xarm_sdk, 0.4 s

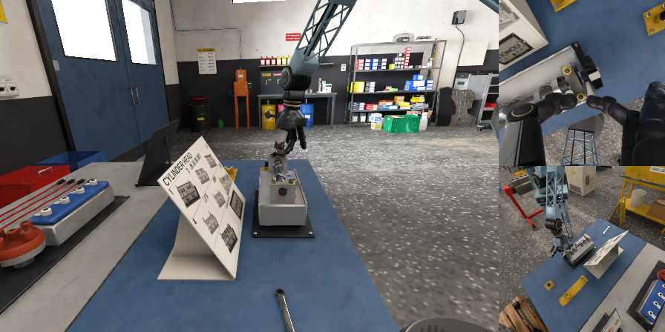R 750 119 175, 12 3 -99, 12 -99 -2, 14, tips 0 -20 158, 30 119 162, 0 17 160, -30 122 159. Base. Camera 256 944 465, 60 -73 -33, -78 -62 -3
arm.set_servo_cartesian([750.1, 119.0, 175.4, -178.8, -6.9, 6.7])
arm.set_gripper_position(77)
arm.move_thumb(0.0, -19.8, 158.1)
arm.move_index(30.3, 118.6, 162.3)
arm.move_middle(0.0, 17.2, 160.1)
arm.move_ring(-30.3, 122.1, 159.4)
base.move(0.0, 0.0, 0.0)

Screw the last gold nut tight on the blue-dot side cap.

arm.set_servo_cartesian([751.3, 119.2, 175.8, -184.4, -5.6, 54.0])
arm.move_thumb(0.0, -19.9, 158.1)
arm.move_index(30.3, 123.8, 158.2)
arm.move_middle(0.0, 17.4, 160.1)
arm.move_ring(-30.3, 124.3, 157.6)
